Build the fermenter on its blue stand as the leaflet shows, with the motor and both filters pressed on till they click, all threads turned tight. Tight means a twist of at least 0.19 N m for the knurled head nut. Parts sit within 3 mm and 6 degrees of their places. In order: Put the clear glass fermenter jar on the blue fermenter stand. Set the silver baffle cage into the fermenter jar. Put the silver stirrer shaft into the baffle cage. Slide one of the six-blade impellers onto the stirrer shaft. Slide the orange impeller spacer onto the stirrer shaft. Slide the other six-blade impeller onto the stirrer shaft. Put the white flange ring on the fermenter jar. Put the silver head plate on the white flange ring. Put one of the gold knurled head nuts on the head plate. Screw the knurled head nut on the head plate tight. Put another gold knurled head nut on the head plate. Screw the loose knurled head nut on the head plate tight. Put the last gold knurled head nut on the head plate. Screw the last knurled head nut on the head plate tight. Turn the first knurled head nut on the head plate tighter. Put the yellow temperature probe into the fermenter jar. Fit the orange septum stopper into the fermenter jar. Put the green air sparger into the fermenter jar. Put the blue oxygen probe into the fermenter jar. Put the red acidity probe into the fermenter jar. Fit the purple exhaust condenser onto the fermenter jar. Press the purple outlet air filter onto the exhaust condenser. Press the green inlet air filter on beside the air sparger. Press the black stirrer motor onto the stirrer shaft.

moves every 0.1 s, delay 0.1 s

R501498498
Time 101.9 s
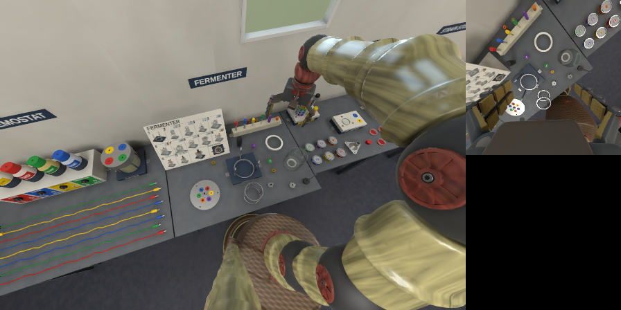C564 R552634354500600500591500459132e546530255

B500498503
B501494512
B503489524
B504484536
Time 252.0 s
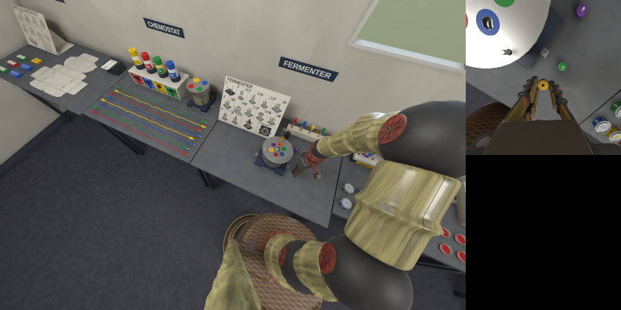C564 R585707324500600500595499530024e566549276

R481451512500466500500
R481455511500466501500
R481461511499467501500
R481474511499467501500
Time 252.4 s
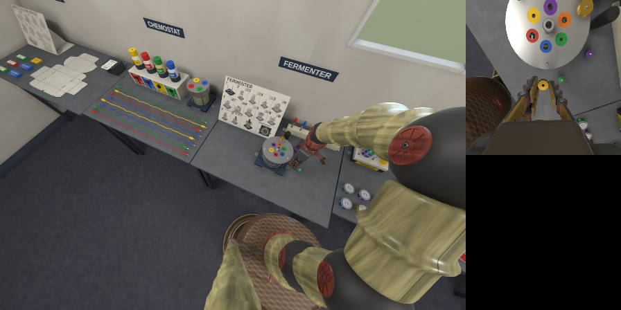C564 R577688329501600501569499572024e557540265

R480487512500465501500
R479496512500464501500
R479496512500464501500
R479496511501464501500
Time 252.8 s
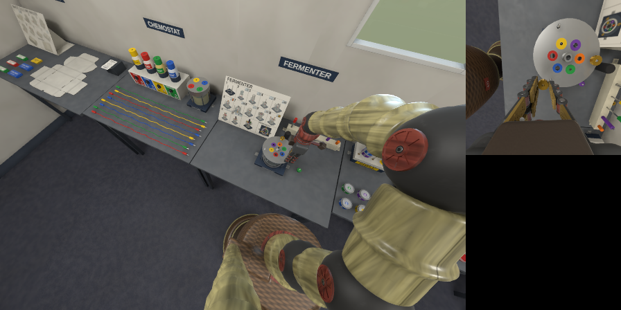C564 R568683334500600500525500597024e553538264

R479497511501464501500
R479497512500464501500
R479497512500464500500
R479497512501464501500
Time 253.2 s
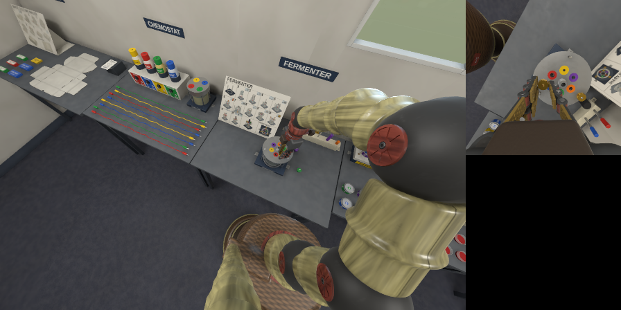C564 R559682340500600500471501596024e550539267

R479497511501464501500
R480496511500464501500
R479497511500464500500
R479497512500464501500
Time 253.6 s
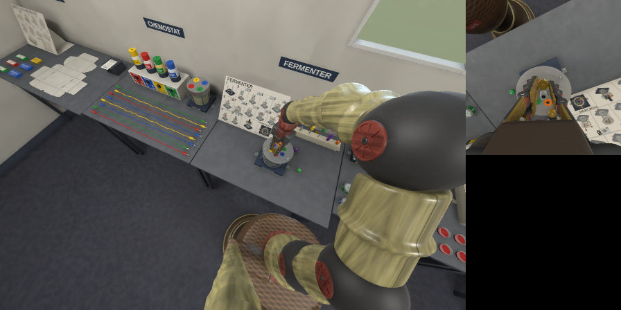C564 R550681345500600500426500568024e547540270

R480498511500465501500
R485501508501473501500
R490506504501482501500
R496509501500491501500
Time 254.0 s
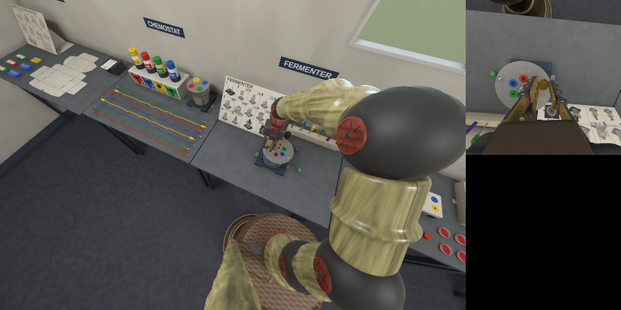C564 R542682350500600500404500529024e544541273

R499509500
R501505499
R501501498
hold
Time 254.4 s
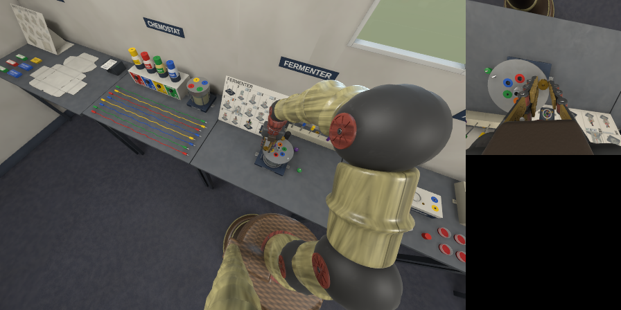C564 R541686350499600499403499524024e544543276

hold
hold
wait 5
R500498500
hold
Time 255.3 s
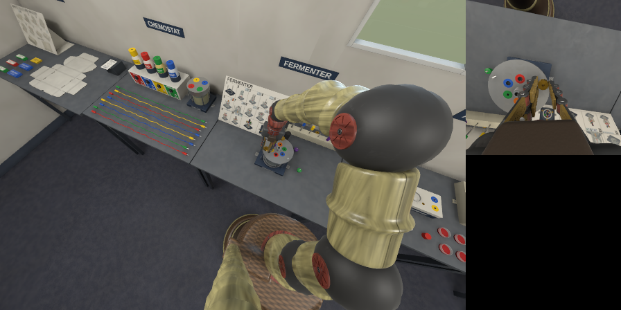C564 R541686350499600500403500525024e544543276

R501499502
R501500503
R501500503500500499500
R501500503
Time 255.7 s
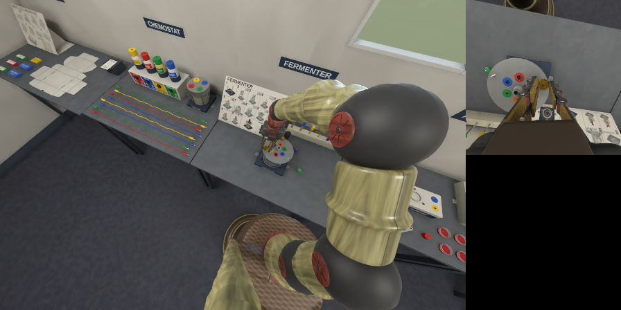C564 R541686352500600499403500525024e543544278

R500499502
R500500501
R501501500
R501503499
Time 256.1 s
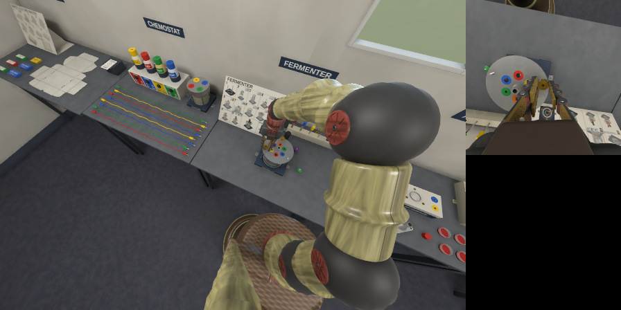C564 R541687353500600499403501525024e543544278

R501503499
R500503498
R500503498
R500504498
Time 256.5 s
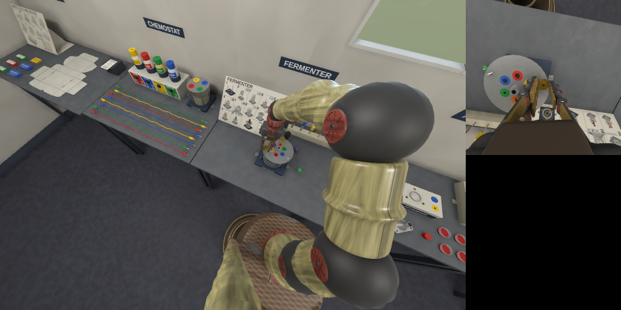C564 R541689353500600500403501525024e543545280

R501504498
R501503498
R500502498
hold
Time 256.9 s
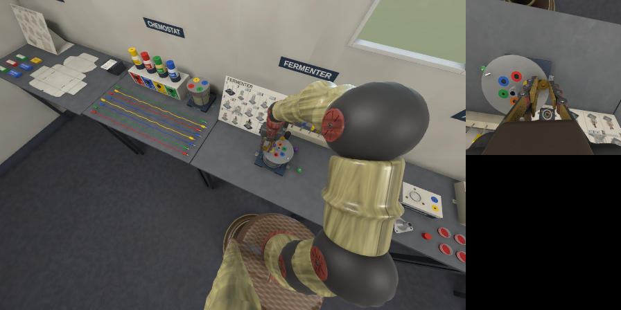C564 R542690353500600500403500524024e543546280

hold
R500502498500523500500
R500502498500546500500
R500502498500556500500
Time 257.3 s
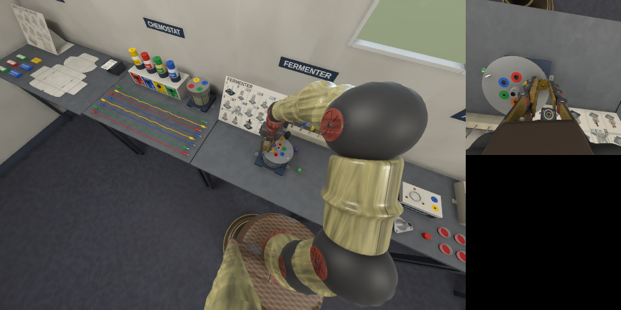C564 R541690354500600500407500536024e543546281

R500502498499557500500
R500502498499557499500
R499502498500557499500
R499502499500557499500
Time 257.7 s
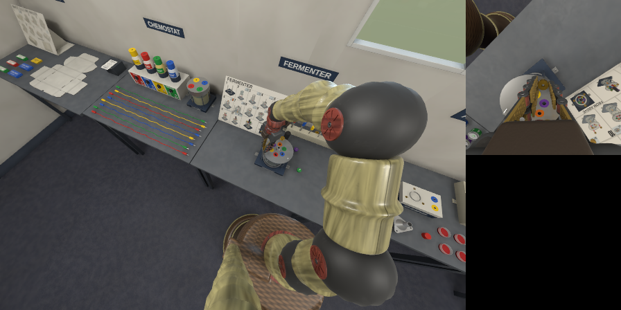C564 R542690354500600499463501593024e543546282

R499502499500557500500
R499502499500557500500
R499502499500557500500
R499502499500557500500
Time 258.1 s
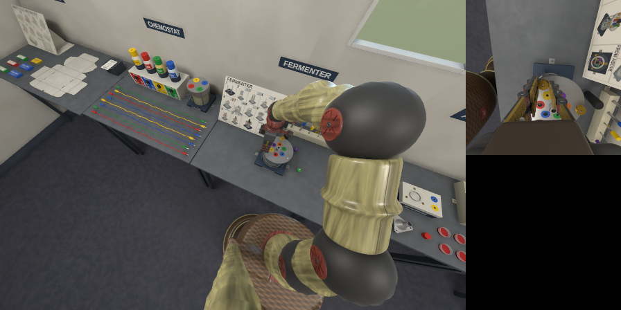C564 R541690354500600499543501590024e543546282

R499502500500557500500
R499502500500557500500
R499502500501557499500
R499502500501557499500
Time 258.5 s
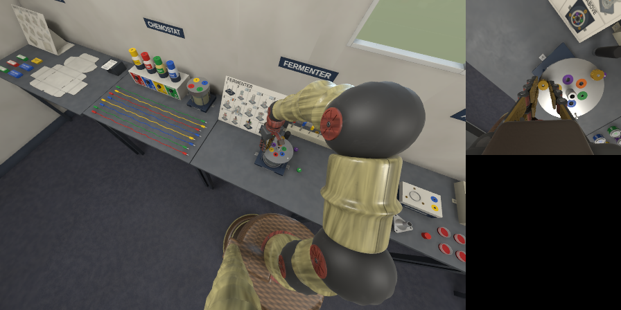C564 R542690354500600498596501529024e543547282

R500502500501557500500
R500502500501557500500
R500502500501557499500
R500502500501557499500
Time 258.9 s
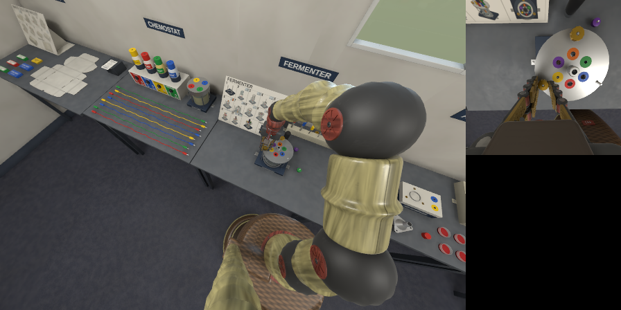C564 R542691354499600499586500449024e543547282

R500501500500557499500
R501501500500557499500
R501501500501556499500
R501501500501556499500
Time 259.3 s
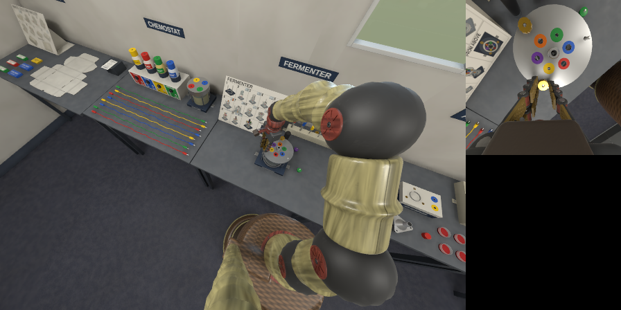C564 R542691354499600499521499402024e544546282

R501501500501557499500
R501501500500557499500
R501501500500557499510
R501501499501557499508
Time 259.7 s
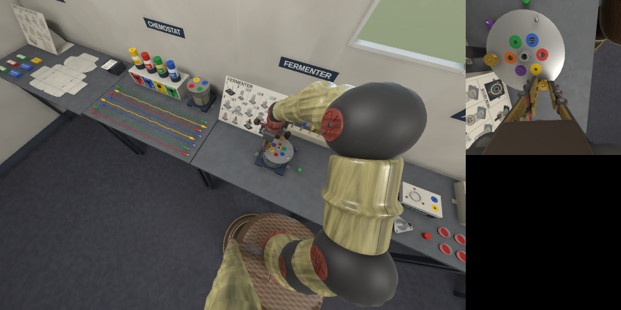C564 R542691354499600499434499424024e544547282

R501501499501549499500
R501501499500511499500
R501500499500469500500
R500498499501448501500
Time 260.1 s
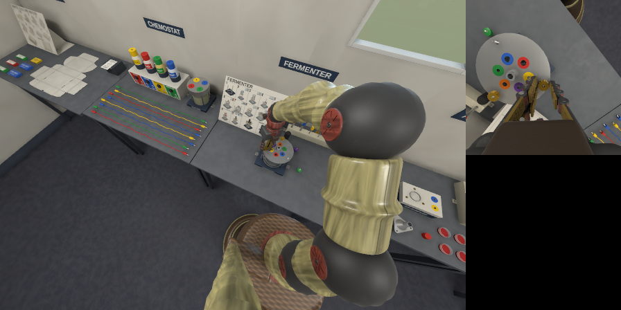C564 R542691354500600499408499461031e544547282

R500497498501444501500
R501498497500443501500
R501498498500443501500
R501499499500443501500
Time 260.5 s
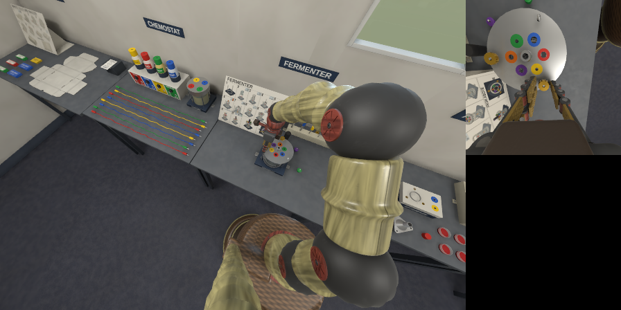C564 R542691353499600499463499407032e544547281

R500498499501443501500
R500499499500443501500
R501498499500444500500
R501499499500444501500
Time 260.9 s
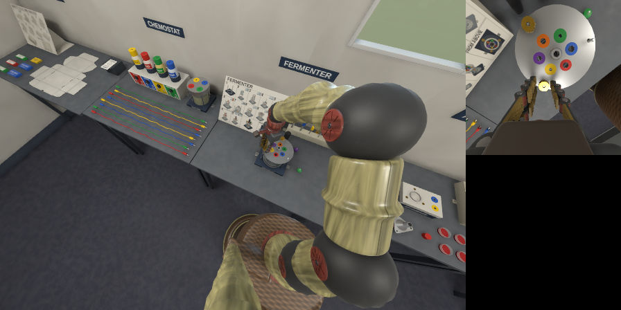C564 R542691353499600499554499416032e544547281

R500498498500443501500
R501498498501443501500
R501498499501443501500
R501499499500443501500
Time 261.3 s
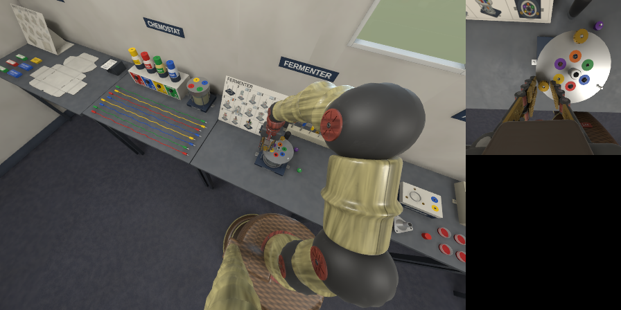C564 R542691353499600499596500473032e544547281

R500499499500443500500
R500498499500444501500
R500498498500444501500
R501498498500443501500
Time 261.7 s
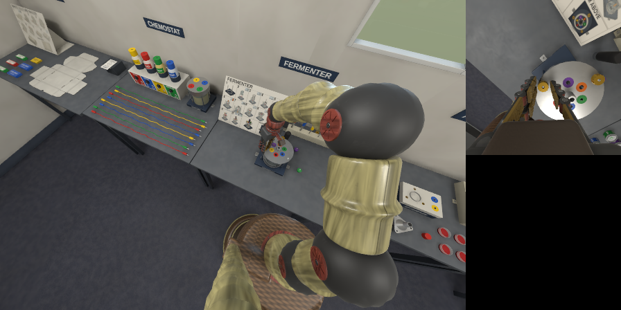C564 R542691353499600498585501553032e544547281

R501498498501443501500
R500498499501444501500
R500499499500444501500
R500499499500443500500
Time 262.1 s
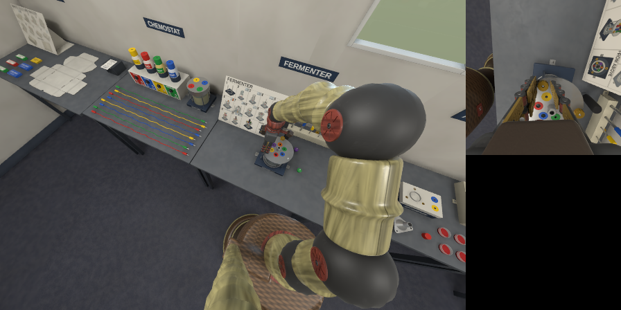C564 R542691353500600499518501598032e544547281

R501499499501443501500
R501498499501443501500
R501498498500444501489
R500498498500444501500
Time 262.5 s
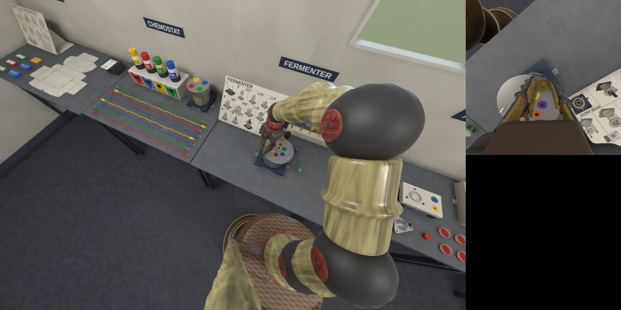C564 R542691353500600499438501579032e544547281

R500498499500447501500
R500498499500466500500
R501498499500487500500
hold
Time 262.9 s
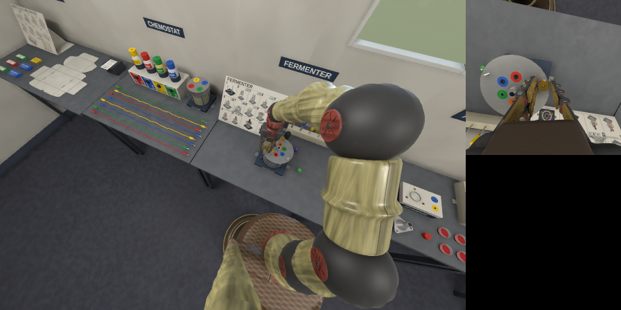C564 R542691353500600499402500521031e543547281

hold
hold
R501498499501501500495
hold
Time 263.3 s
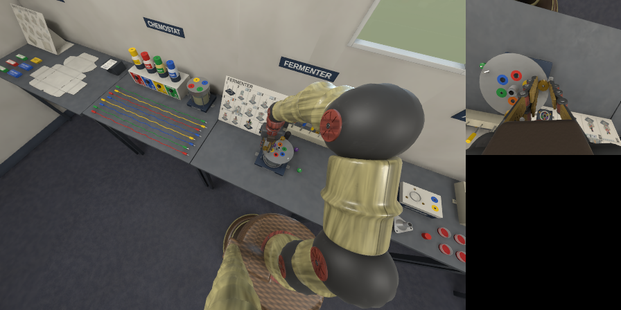C564 R542691353500600499402500519024e544547281

hold
R500498499500521500500
R500498499500543500500
R500498499500552499500
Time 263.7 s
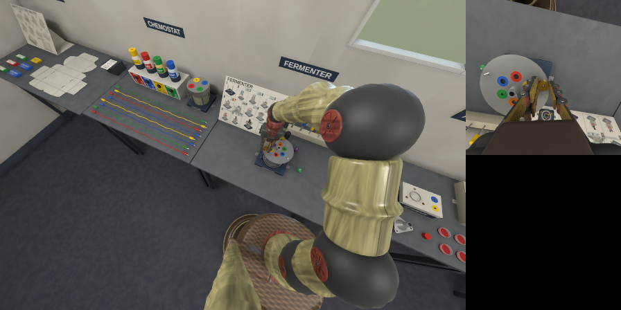C564 R542691353500600499405500530024e544547281

R500498499500553499500
R500498499500553499500
R500498499500553499500
R500498499500553499500
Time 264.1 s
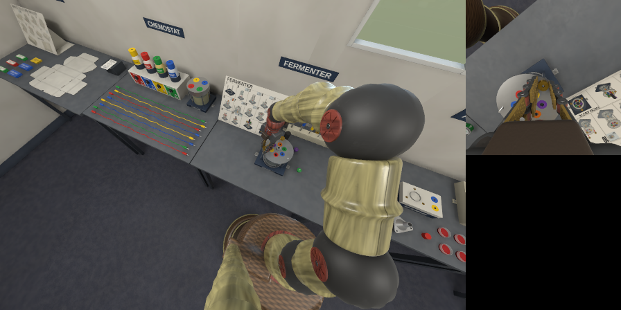C564 R542691353500600499453501588024e543547281

R500498499500553500500
R500498499500553500500
R500499499500553500500
R500499500500553499500
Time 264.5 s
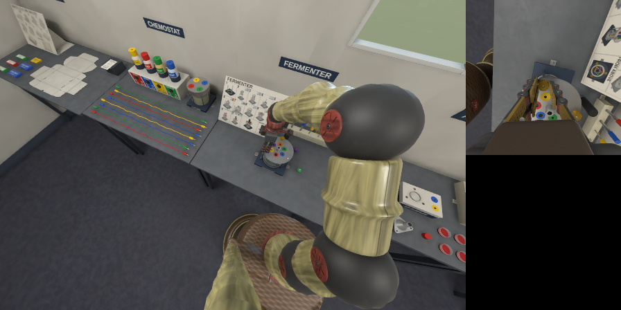C564 R542691353500600499529501596024e543547281

R500499500500553499500
R500499500500553500500
R500499500501553500500
R500499500501553499500
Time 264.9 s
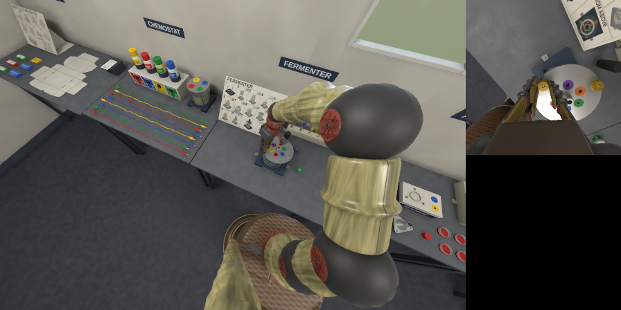C564 R542691353500600498588501548024e544547282

R500499500500553499500
R500498500500553500500
R500498500501553500500
R500498500501553499500
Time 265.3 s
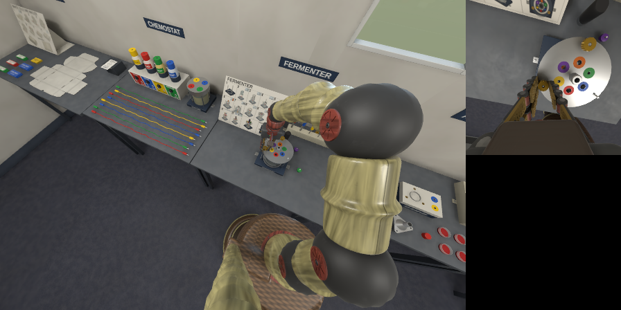C564 R542691353499600498596500472024e544547282

R500498500501553499500
R500498500500553499500
R501498500500553499500
R501498500500553499500
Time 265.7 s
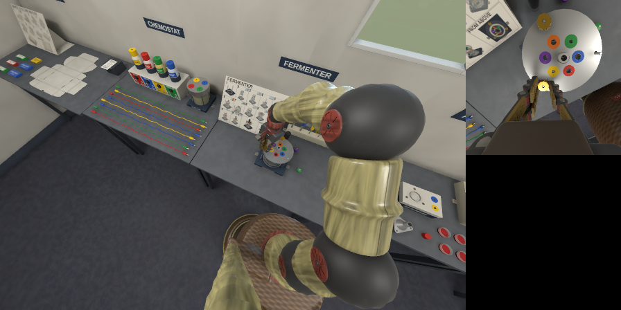C564 R542692353499600499548499412024e544547281

R501498500501552499500
R501498500501552499500
R501498500500553499500
R501498500500553499500
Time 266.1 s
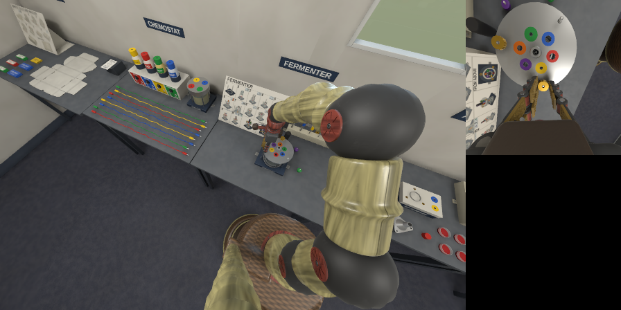C564 R542692353499600499473499404024e544547281

R501498500500553499510
R501498499500553499508
R501498499500546499500
R501498499501508499500
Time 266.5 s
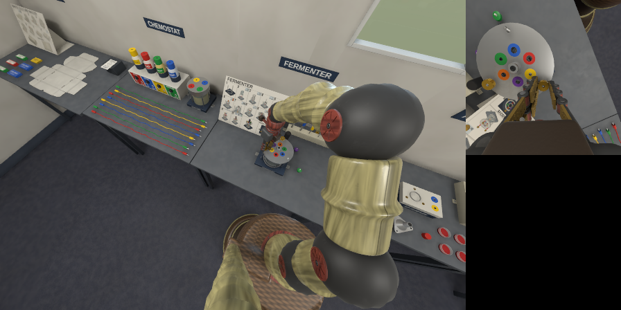C564 R542692353499600499413499451024e544547281

R501498499501467500500
R500498498500447500500
R500498498500444500500
R500498499500443501500
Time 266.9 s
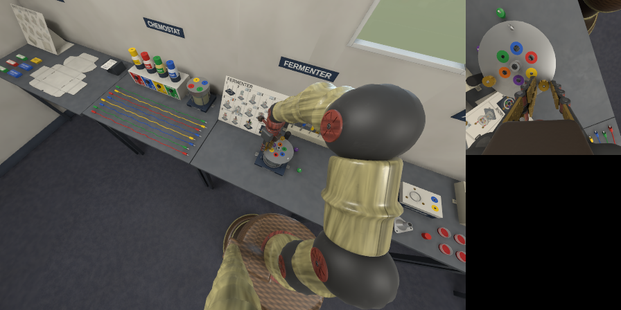C564 R542692353500600499428499430032e543547281

R501499499500443501500
R501499499500443501500
R500498498500443501500
R500498498500444501500
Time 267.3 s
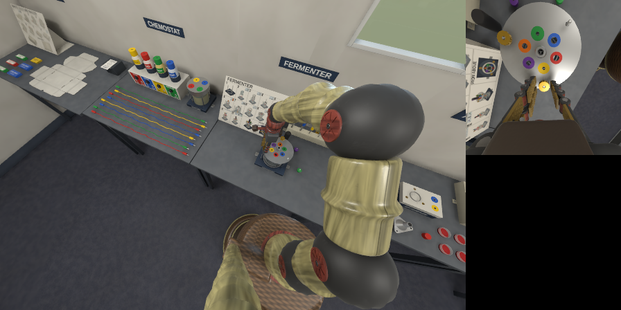C564 R542692353500600499504499400032e544547281

R501498499500444501500
R501498499500443501500
R501498499500443501500
R500499498501443501500
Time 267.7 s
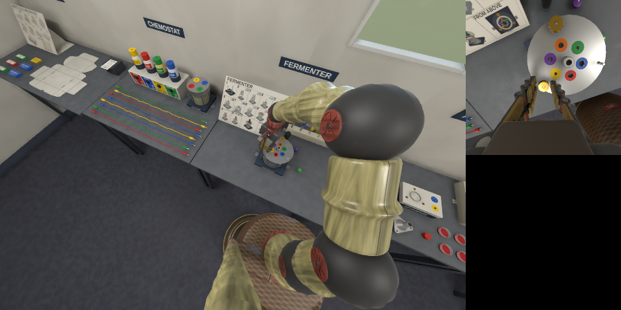C564 R542691353499600499583500444032e544547281

R500499498501443501500
R500498499500444501500
R501498499500444501500
R501498499500443501500
